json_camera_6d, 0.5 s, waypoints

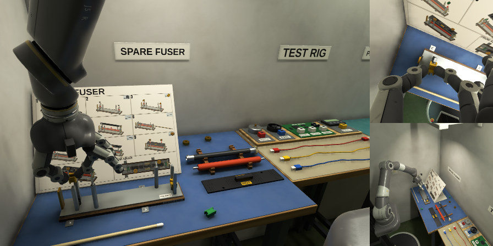R -268 119 518, -20 78 59, 82 -20 54, 10, tips 0 -18 176, 30 106 170, 0 15 177, -30 105 171. Camera 440, 3 -92 -39
{"arm": {"position": [-0.268, 0.119, 0.518], "rotation": [-0.542, -0.593, 0.595, 0.815, -0.201, 0.543], "gripper": 0.010, "thumb": [0.000, -0.018, 0.176], "index": [0.030, 0.106, 0.170], "middle": [0.000, 0.015, 0.177], "ring": [-0.030, 0.105, 0.171]}}

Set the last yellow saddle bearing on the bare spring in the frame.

{"arm": {"position": [-0.269, 0.133, 0.524], "rotation": [-0.502, -0.607, 0.616, 0.839, -0.171, 0.516], "gripper": 0.000, "thumb": [0.000, -0.016, 0.175], "index": [0.030, 0.106, 0.170], "middle": [0.000, 0.011, 0.176], "ring": [-0.030, 0.105, 0.171]}}
